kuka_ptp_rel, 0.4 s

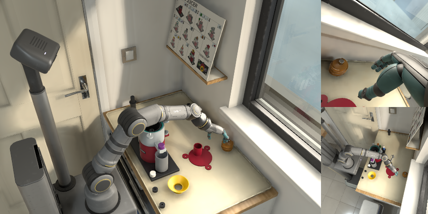R joints -3 31 7 84 -51 40 89, 639 13 146, 22 7 -97, 70 -71 10, 56, tips 13 1 105, 17 68 106, 3 72 105. Torso joints 495. Base. Camera -70 -818 1177, 35 70 -62, 90 -45 0

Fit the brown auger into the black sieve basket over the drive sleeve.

PTP_REL {A1 -4.54, A2 20.97, A3 -2.04, A4 -26.07, A5 -0.25, A6 4.67, A7 4.69}
GRIP(37.6)
SET_thumb({thumb_x -0.1, thumb_y 2.4, thumb_z 0.0})
SET_index({index_x 0.1, index_y -2.6, index_z 0.1})
SET_middle({middle_x 0.0, middle_y -4.0, middle_z 0.1})
